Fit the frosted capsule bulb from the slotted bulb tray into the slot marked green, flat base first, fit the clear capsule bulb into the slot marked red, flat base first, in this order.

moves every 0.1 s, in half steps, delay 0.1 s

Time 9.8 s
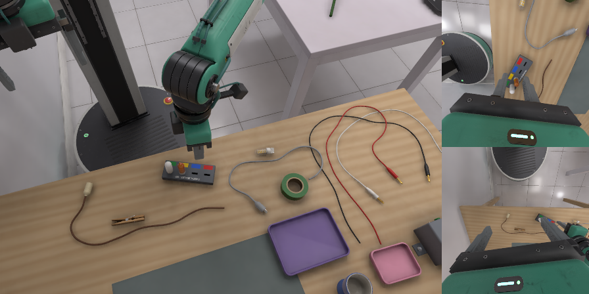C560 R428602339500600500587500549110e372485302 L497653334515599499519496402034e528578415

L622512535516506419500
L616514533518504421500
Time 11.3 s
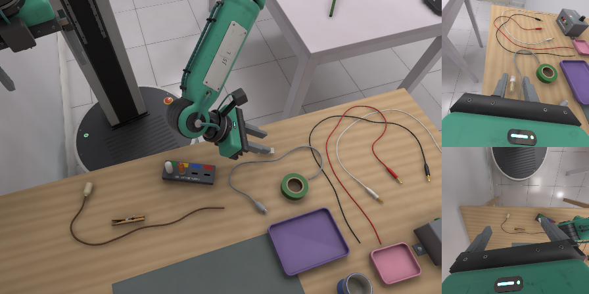C560 R428602339500600500587500549110e372485302 L531663342580559509512499401034e519580408

L501538506
L499536502
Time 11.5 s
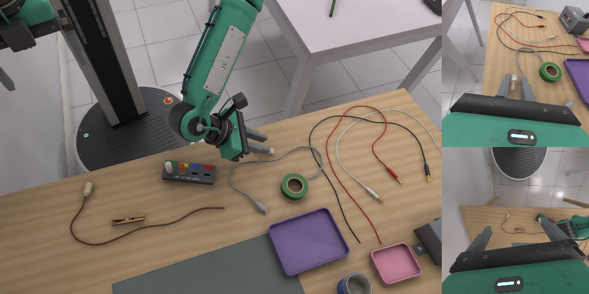C560 R428602339500600500587500549110e372484302 L531668343580559510513500401024e517581406

L499528502
L497516500
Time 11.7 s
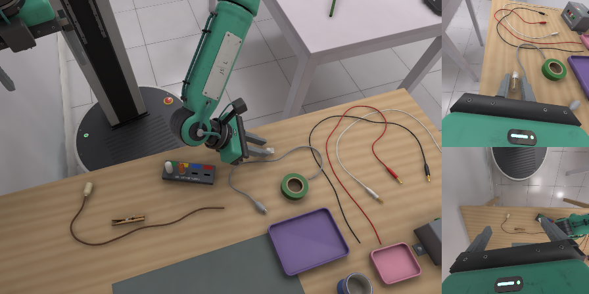C560 R428602339500600500587500549110e372484302 L531671343580559510513500401024e514582406

L499506502
hold
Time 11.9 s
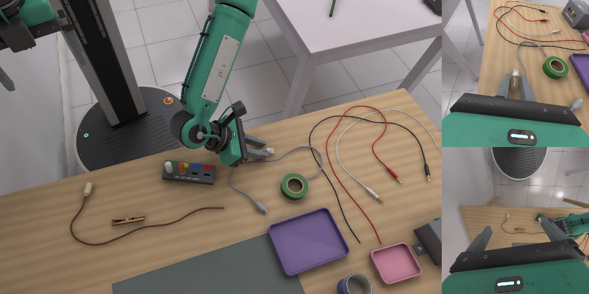C560 R428602339500600500587500549110e372484302 L531672343580559510513500401024e513583406

hold
L500498503500500500488
hold
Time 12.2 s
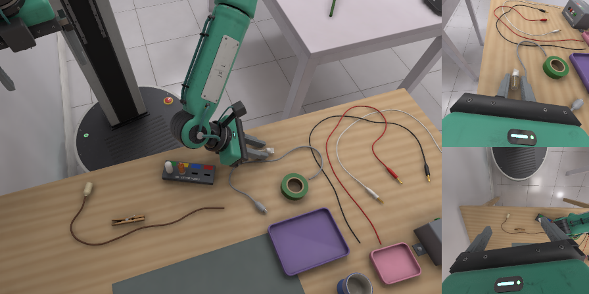C560 R428602339500600500587500549110e372484302 L531672343580559510513500401024e513583406

hold
L499498502
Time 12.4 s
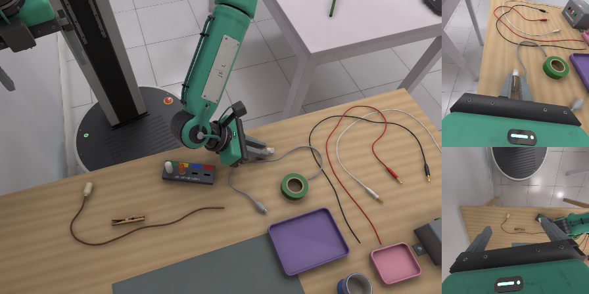C560 R428602339500600500587500549110e372484302 L531672343580559510513500401015e513583406

hold
L499498502500500500495
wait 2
L499476502
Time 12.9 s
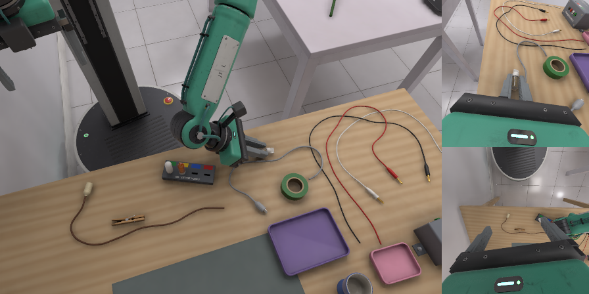C560 R428602339500600500587500549110e372484302 L531672343580559510513500401015e513583406

L497456500497498500500
L491446498482492504500
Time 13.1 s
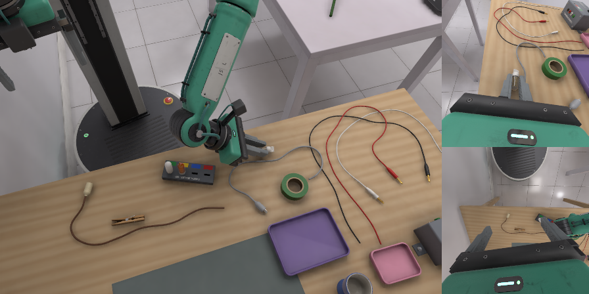C560 R428602339500600500587500549110e372484302 L530668343580559510513499401015e516581407

L478448493463484509500
L465456486441474518500
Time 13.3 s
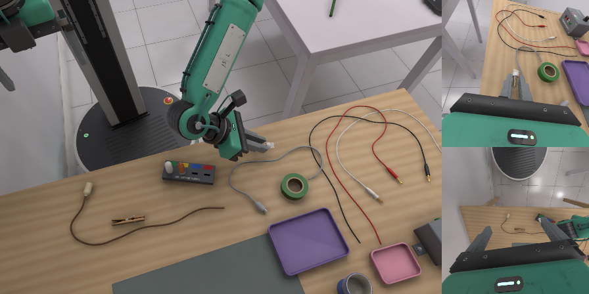C560 R428602339500600500587500549110e372484302 L528662342577563506519486403015e521580410

L453466479426464524500
L450472477420456529500e516514542
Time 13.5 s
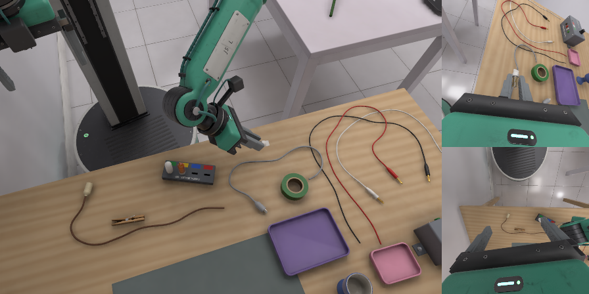C560 R428602339500600500587500549110e372484302 L523659339571570498534463413015e524581415

L447476477422454533500
L447478477425452539500
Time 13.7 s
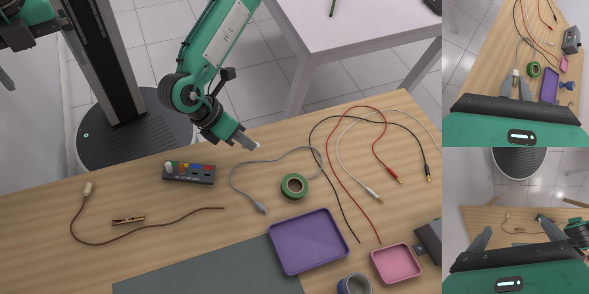C560 R428602339500600500587500549110e372484302 L518656337563577488553446435015e525582420

L445480476427450543500
L448482476430448545500
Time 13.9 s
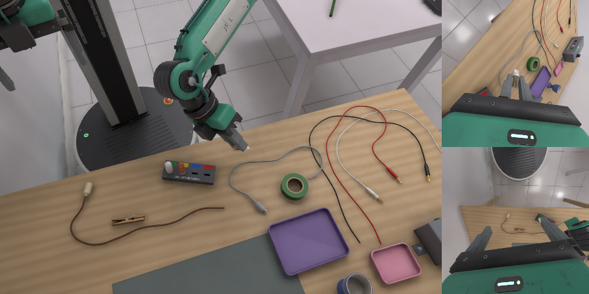C560 R428602339500600500587500549110e372484302 L512654334554581477572442462015e525586426

L445486476432448549500
L445488476437448553500e475536549
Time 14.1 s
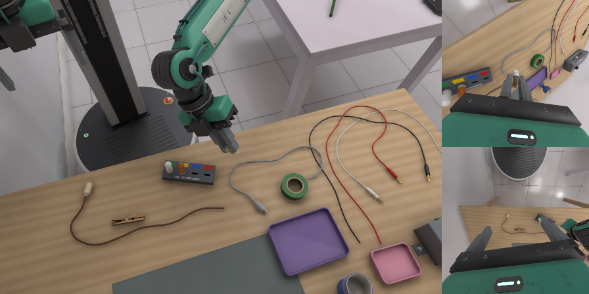C560 R428602339500600500587500549110e372484302 L506652331544583466587451492015e522591432

L445490476442450556500
L451494478452456554500
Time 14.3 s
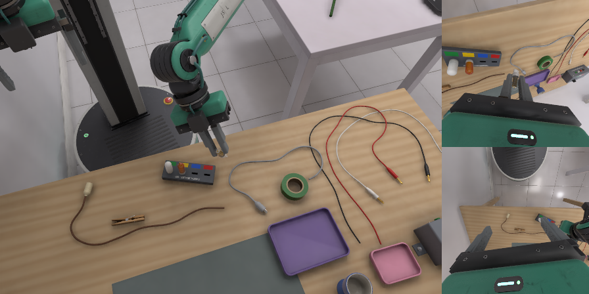C560 R428602340500600500587500549110e372485302 L500651328534583455594471519015e519594437

L461504485462464546500
L476526492475478529500
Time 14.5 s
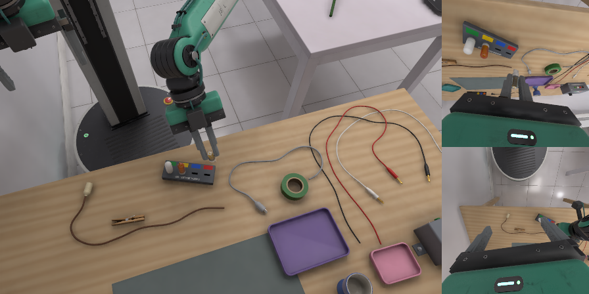C560 R428602339500600500587500549110e372485302 L496652326526581447593492535015e515598441

L490546497490490513500
L496544499
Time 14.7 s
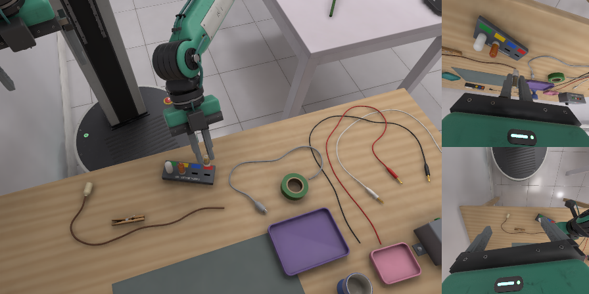C560 R428602340500600500587500549110e372485302 L495657326524580445592499539015e511600443

L497534500499500502500
L499520502
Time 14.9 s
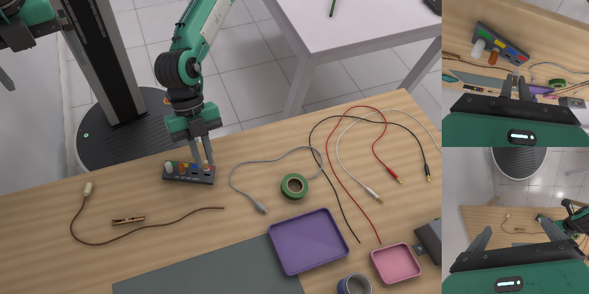C560 R428602339500600500587500549110e372485302 L495661326524580445592500539015e510601443

L500510503
L498504503
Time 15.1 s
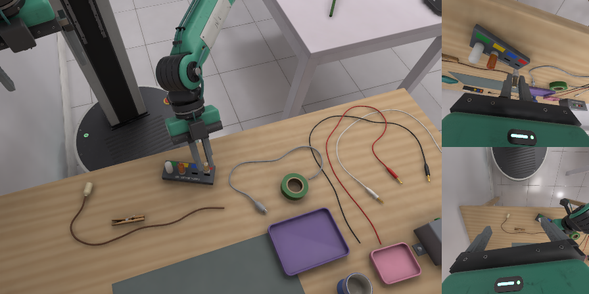C560 R428602339500600500587500549110e372485302 L495662326523580445592500539015e510601443

hold
L499498502
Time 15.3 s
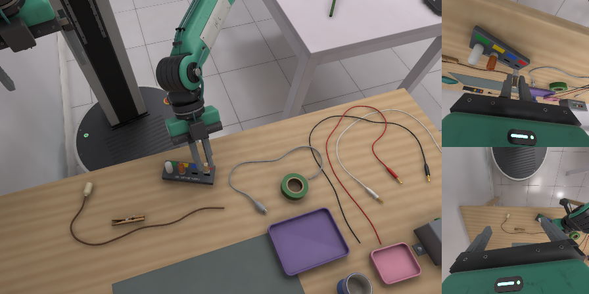C560 R428602339500600500587500549110e372485302 L494663326523580445592500539015e509601443

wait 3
L500500503503500500500
L502504501504500501500e508494486
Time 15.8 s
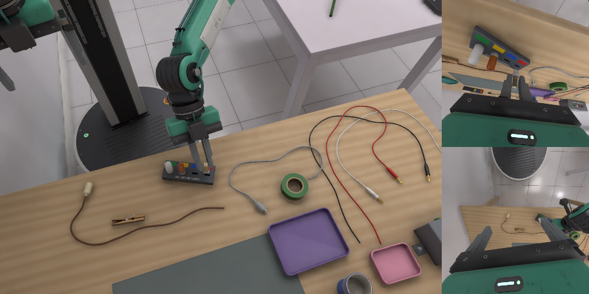C560 R428602339500600500587500549110e372485302 L495663326523580445592500539015e510601443

L503506500506500502500
L503508500503500502500
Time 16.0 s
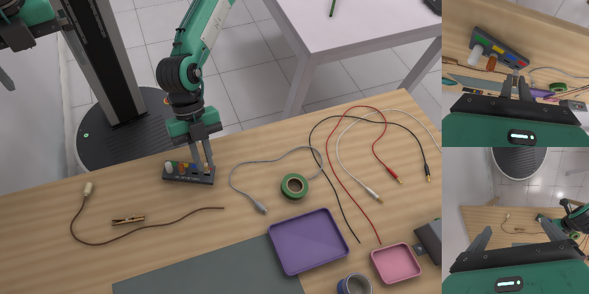C560 R428602340500600500587500549110e372485302 L495663326523581447592499539015e511600441

L499510502
L498510503
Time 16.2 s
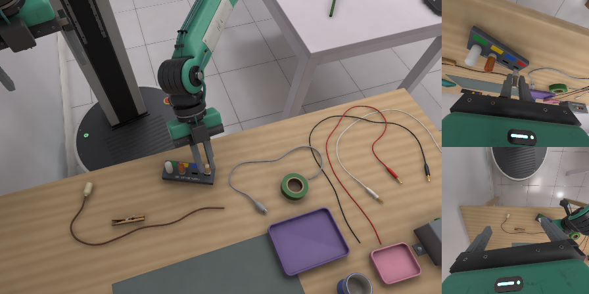C560 R428602339500600500587500549110e372485302 L495665325522582447592500539015e510600441

L498510503
L499510502
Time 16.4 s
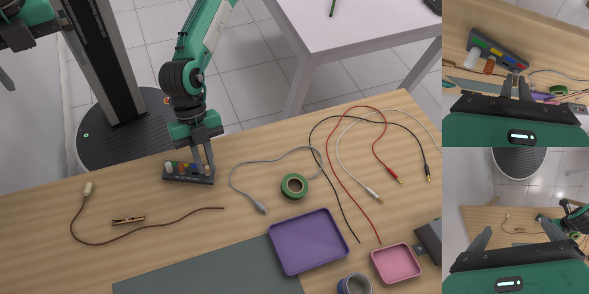C560 R428602339500600500587500549110e372485302 L495666326522582447592500539015e510601441

L499508502
L499508502
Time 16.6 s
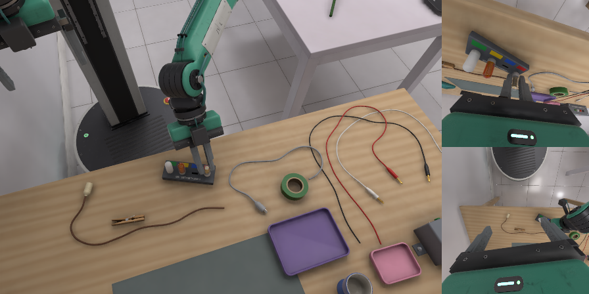C560 R428602339500600500587500549110e372485302 L495667326522582447592500539015e509601441

hold
hold
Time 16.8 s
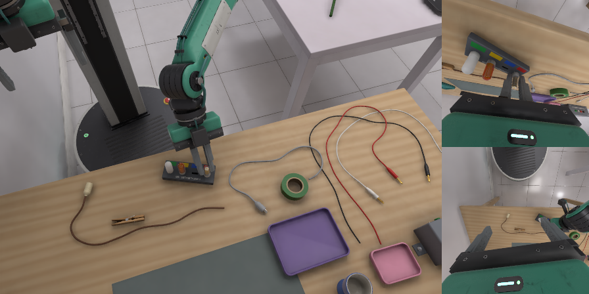C560 R428602339500600500587500549110e372485302 L495668325523582447592500539015e509601441

L499498502
hold
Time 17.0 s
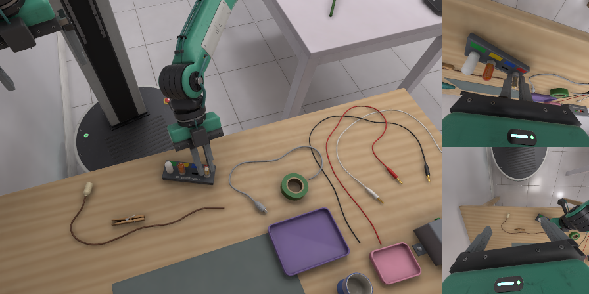C560 R428602339500600500587500549110e372485302 L495668326523582447592500539015e509601441

hold
hold
hold
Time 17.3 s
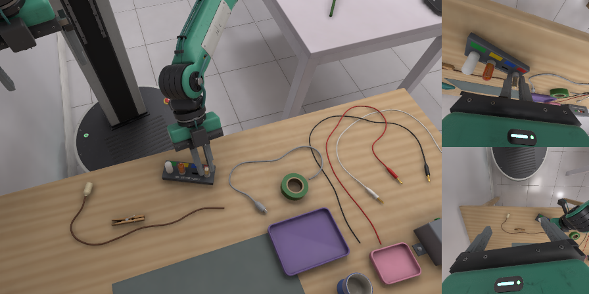C560 R428602339500600500587500549110e372485302 L495668325522582447592500539015e509601441

hold
L500498503500500500511
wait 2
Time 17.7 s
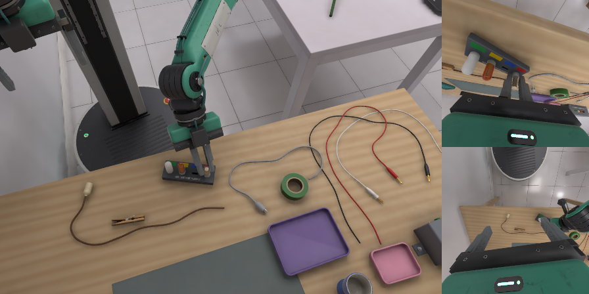C560 R428602339500600500587500549110e372485302 L495668326522582447592500539026e509601441

hold
L500490500
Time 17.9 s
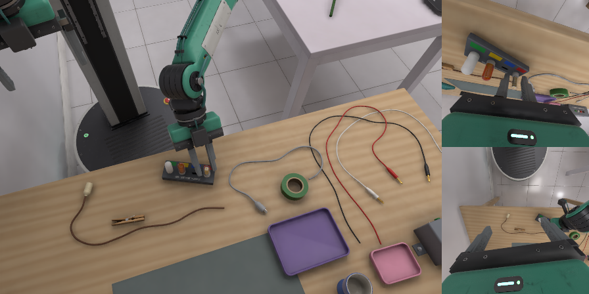C560 R428602339500600500587500549110e372485302 L495668326522582447592500539026e509601441

L500474500
L499454502
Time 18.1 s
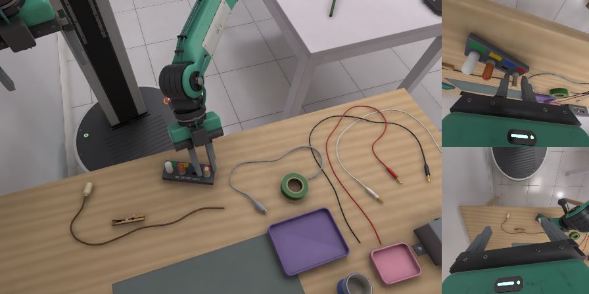C560 R428602339500600500587500549110e372485302 L495667326522582447592500539026e510601441

L498436503
L497422508
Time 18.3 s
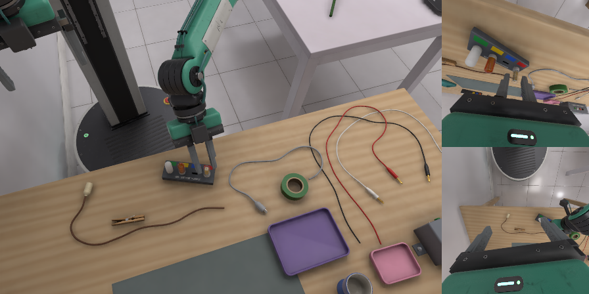C560 R428602339500600500587500549110e372485302 L495661326522582447592500539026e512600442

L493416515
L490418523500500500534e524488508
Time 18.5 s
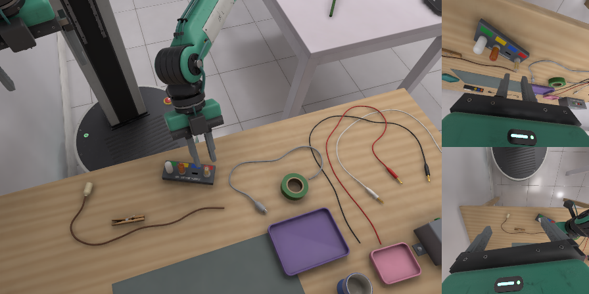C560 R428602339500600500587500549110e372485302 L495652327522582447592500539026e514599443

L488424526e524488508
L492438524e516490505
